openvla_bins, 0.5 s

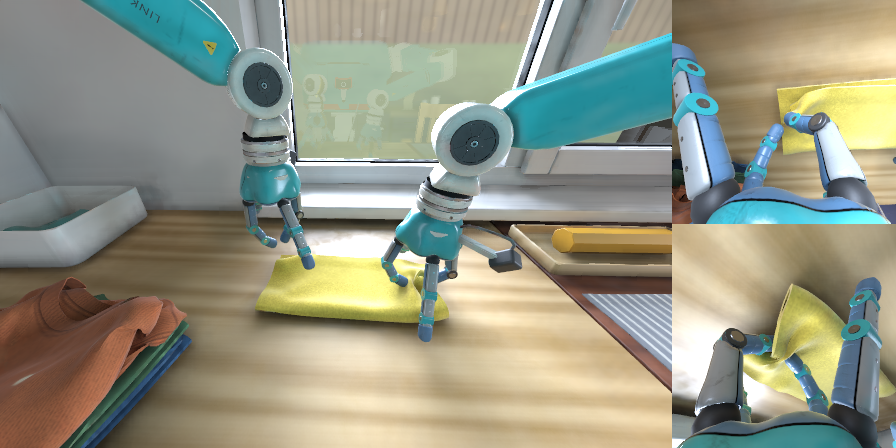R 112 91 363, -13 86 50, -99 -15 1, 13, tips 0 -15 117, 88 0 115, 0 11 115, -86 0 117. L -93 23 387, 0 87 50, 80 -30 52, 6, tips 0 9 123, 96 0 109, 0 -10 123, -96 0 108. Base. Head 0 30. Camera 273, 0 -87 -50

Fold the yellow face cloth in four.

124 129 129 128 126 132 82 128 117 133 136 128 121 128 144 137 120 128 121 128 128 128 128 128 128 11 128 128 128 128 128 128 128 128 128 128 128 128 128 128 128 128 128
